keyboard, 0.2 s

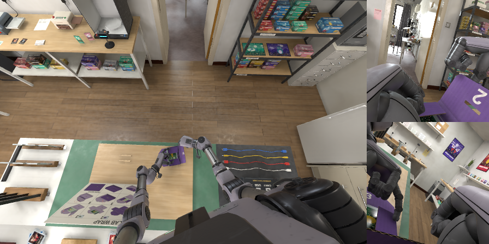R -26 948 151, -40 91 11, -88 -42 23, 8, tips 16 18 108, 22 42 64, 5 40 64, -11 38 59, -27 36 54. L -87 978 64, 78 59 22, 11 22 -97, 18, tips 16 -8 124, 22 -42 64, 5 -40 64, -16 -103 123, -27 -36 54. Base. Camera 1026, 0 94 33, 100 0 0

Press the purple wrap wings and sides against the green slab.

R> x1 L> x2 thumb 1 -4 -1 ring -2 -11 -4
